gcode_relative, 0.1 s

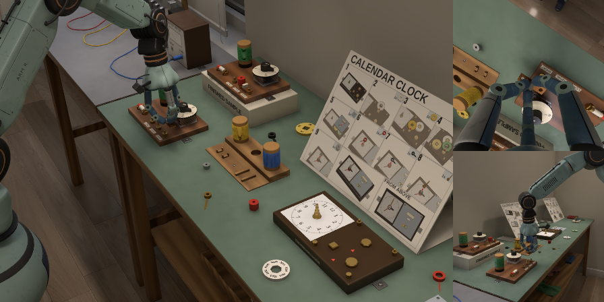R 472 187 79, 0 -22 -98, 1 98 -22, 9, tips 0 -6 145, 14 7 147, -14 6 146. Camera -102 -1228 979, 38 74 -56, 87 -50 -6

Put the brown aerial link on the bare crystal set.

G91 G1 X-2.6 Y8.1 Z-4.6 A0.0 B0.0 C0.0 S0.0
